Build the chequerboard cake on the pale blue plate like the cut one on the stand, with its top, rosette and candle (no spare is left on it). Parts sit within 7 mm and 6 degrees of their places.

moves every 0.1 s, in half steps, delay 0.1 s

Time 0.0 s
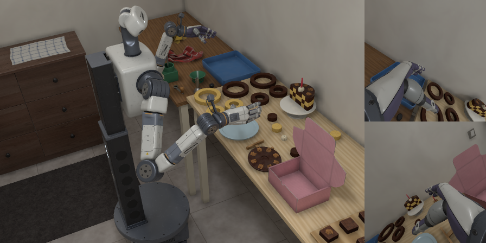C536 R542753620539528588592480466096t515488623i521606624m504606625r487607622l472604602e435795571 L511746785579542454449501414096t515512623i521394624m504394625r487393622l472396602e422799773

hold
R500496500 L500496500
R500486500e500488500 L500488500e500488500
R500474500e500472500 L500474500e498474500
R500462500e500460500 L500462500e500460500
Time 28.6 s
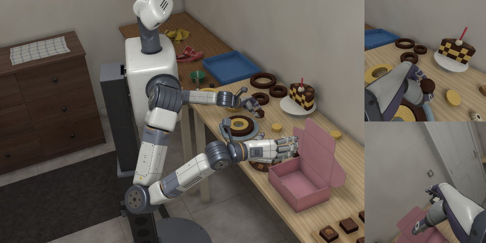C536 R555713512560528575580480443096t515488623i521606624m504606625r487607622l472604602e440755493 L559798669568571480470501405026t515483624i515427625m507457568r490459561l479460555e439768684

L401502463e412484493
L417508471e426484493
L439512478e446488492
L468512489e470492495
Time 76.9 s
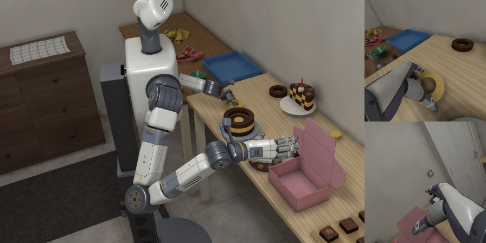C536 R555713512560528575580480443096t515488623i521606624m504606625r487607622l472604602e440755493 L537810709547588495487502401067t515509624i515399625m507456574r490460566l479461559e433750710

Lt499490503i500513503
L500492500t499490502i500512502m500500497r500500497l501499497e502492508
L500476498m500500497r500500497
L502452496i500509502m500500497r500500497l500500498
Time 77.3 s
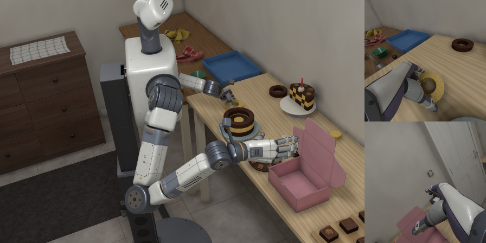C536 R555713512560528575580480443096t515488623i521606624m504606625r487607622l472604602e440755493 L537809709546588496487502401065t514509624i515402626m507456571r490460563l479460557e433750711

L500430490t501489503m500500497r500500497l500500498
L499414478e507482520
L501408464t501492502i501510502m500500497r500499497l500499498e515488516
L504416448e524506501
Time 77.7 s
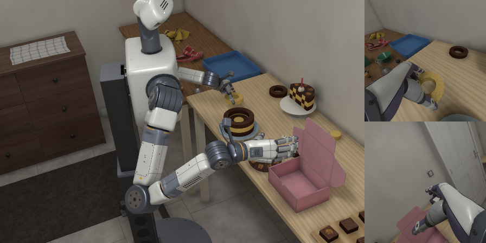C536 R555713512560528575580480443096t515488623i521606624m504606625r487607622l472604602e440755493 L537794706547588496487502401062t515506625i515402626m507456567r490460560l479460554e434746714

L504430430m500500497l500499498e531524483
L503450414t500491502i500508501m500500497r499499498l500499498e539540467
L503468404e544550452
L505490400e546554442
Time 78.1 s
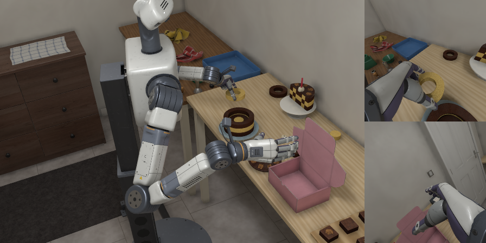C536 R555713512560528575580480443096t515488623i521606624m504606625r487607622l472604602e440755493 L537780688547588496487502401061t515506625i516404626m507456563r490458557l478458551e442753709

L504504398m500499499r500498499e544554434
L503520404e536548435
L501530412e526540439
L502534432e514528451
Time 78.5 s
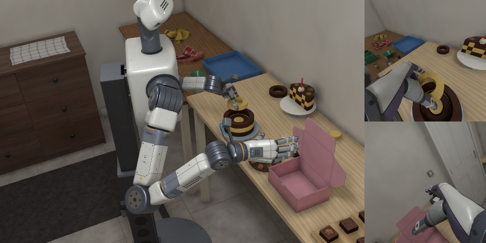C536 R555713512560528575580480443096t515488623i521606624m504606625r487607622l472604602e440755493 L538782670547588496487502401061t515505625i515404626m507455562r490457556l478458551e449761698

L502530454e507516466
L501520476
L500508490
hold
